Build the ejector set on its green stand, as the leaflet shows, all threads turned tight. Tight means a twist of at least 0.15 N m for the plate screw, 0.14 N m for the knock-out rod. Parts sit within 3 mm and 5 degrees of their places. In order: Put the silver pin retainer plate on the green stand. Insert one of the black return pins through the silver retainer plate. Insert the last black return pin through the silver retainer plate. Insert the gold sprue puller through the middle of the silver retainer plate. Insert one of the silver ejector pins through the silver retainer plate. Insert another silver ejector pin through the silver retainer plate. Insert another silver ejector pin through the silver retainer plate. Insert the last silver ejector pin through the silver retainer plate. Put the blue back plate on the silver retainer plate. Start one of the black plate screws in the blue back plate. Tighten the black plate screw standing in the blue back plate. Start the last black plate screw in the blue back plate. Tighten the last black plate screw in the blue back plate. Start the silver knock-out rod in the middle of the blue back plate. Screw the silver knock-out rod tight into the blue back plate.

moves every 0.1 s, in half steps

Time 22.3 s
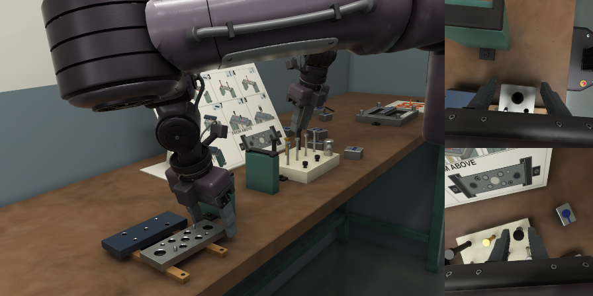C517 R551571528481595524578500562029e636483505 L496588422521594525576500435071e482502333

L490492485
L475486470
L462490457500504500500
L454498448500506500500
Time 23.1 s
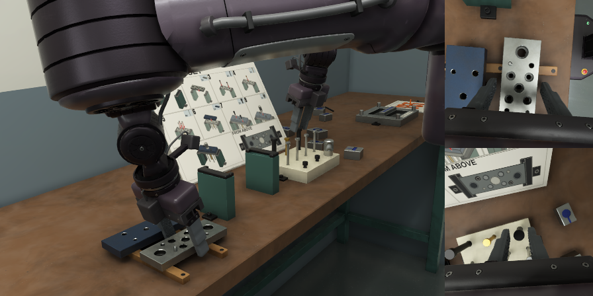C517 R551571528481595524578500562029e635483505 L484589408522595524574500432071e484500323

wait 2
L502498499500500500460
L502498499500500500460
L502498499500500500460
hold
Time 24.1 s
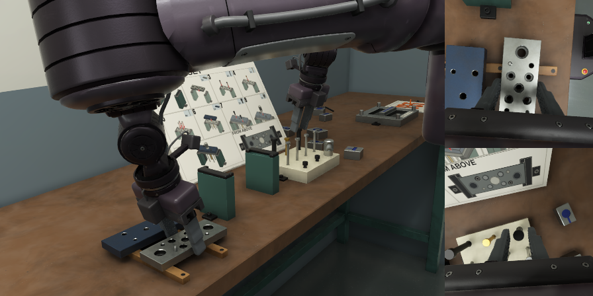C517 R551571528481595524578500562029e635483505 L484589408522595523574500432056e484500323

L499448502502500501490
L495418517e494468509
L493402533
L492402552
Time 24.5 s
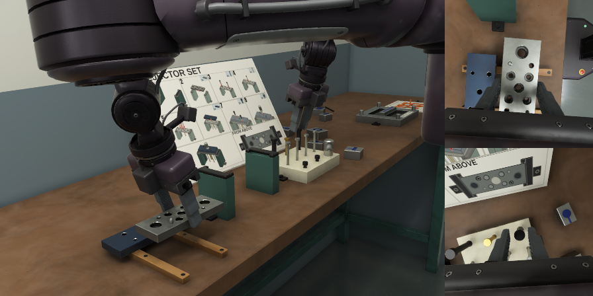C517 R551570527481595524578500562029e636483505 L482575412522595524574500432056e483495324

Re494502500 L495416563e485464562
L515442575e487468571
L541466579e492482576
L559484580500498500500e494492577
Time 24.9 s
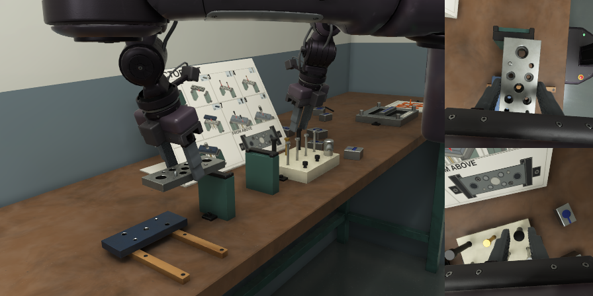C517 R551570528481595524578500562029e636483505 L484563425522595524574500432056e481489338

L563490579e497500580
L561492581502498501500e501500581
L562494579e507500583
L562494579501498498500e515502589
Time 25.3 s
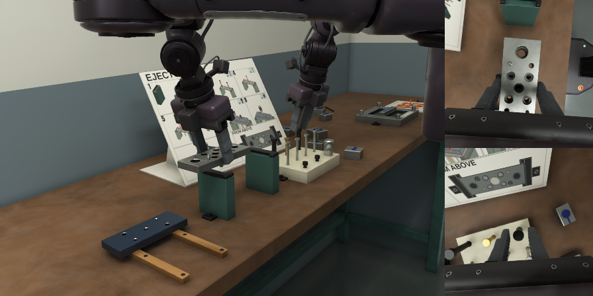C517 R551570528481595524578500562029e636483505 L499562446521595524575500434056e481489355

L560494576e518502586
L546504558502498501500e518504565
L532518536
L513518512
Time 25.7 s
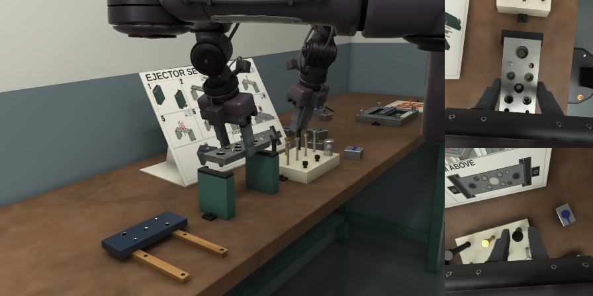C517 R551571528481595523578501562029e636484505 L509565460521595524576500435056e485490369

L502504501
hold
hold
hold
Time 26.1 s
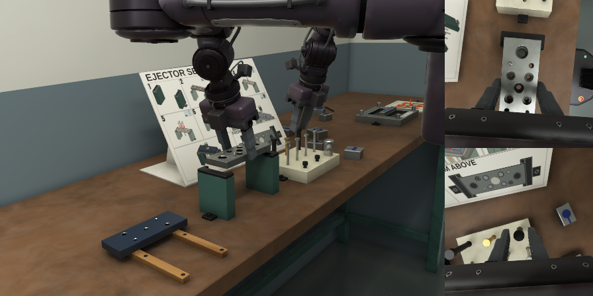C517 R551571528481595524578500562029e636484505 L509566460521595525576500435056e485491370

L501500496
L502506494
L502508494
L499504496
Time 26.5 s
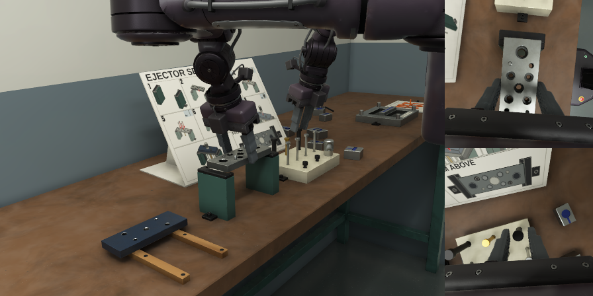C517 R551571528481595523578501562029e636484505 L510568460521595524576500435056e485492370

L499502496
L501504496
hold
hold
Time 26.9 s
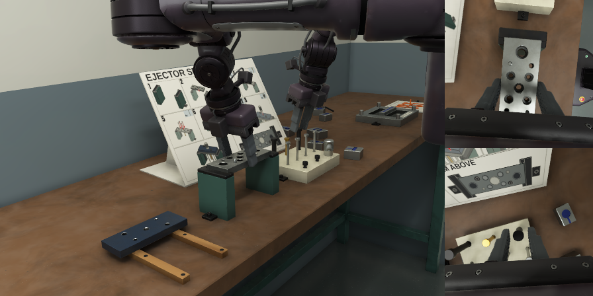C517 R551571528481595523578500562029e636484505 L509570460521595524576500435056e485492370

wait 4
L502494494
hold
hold
R501496496500500500471 L503500497500500500519
hold
hold
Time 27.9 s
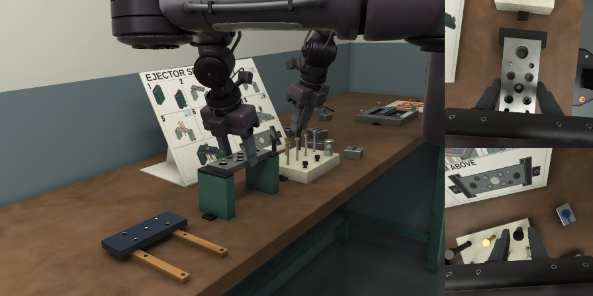C517 R551570528481595523578501562029e636484505 L510570460521595524576500435056e485492370

hold
hold
L500500494
R501494496 L500494494
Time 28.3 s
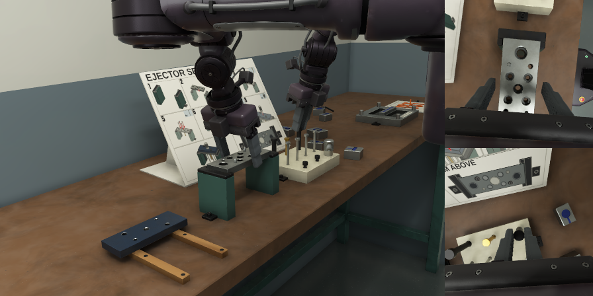C517 R551570528481595523578501562017e636484505 L510570460521595524576500435075e485492370

R501472498 L497470495
R501444498 L492444490
R501418496 L470446467
R500404494e500462494 L443466441500502500500
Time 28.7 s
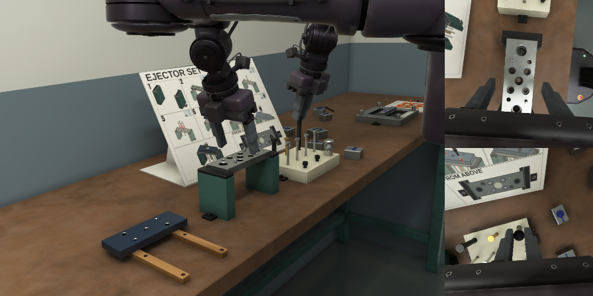C517 R552560528481595523578501562017e637481505 L507561457521595524576500435075e484488366

R492398483500496500500e490450491 L426484428
R481406470501492498500e483440487 L421496423
R466438443501486498500e470446488 L421500425500502500500
R453472421500478500500e459464491 L424502428e495488441
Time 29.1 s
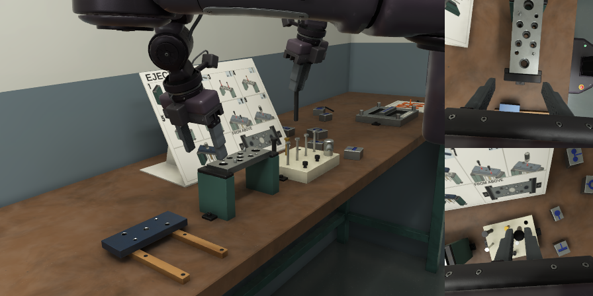C517 R548542523480595523576501565017e635469502 L492559443521595524575500434075e481487351

R448492409500474500500 L424510428500502500500e500486448
R447496407500474500500 L426520428e500496452
R447498407500474500500 L431538434e499508458
R445498406499474502500 L438552440500500500500
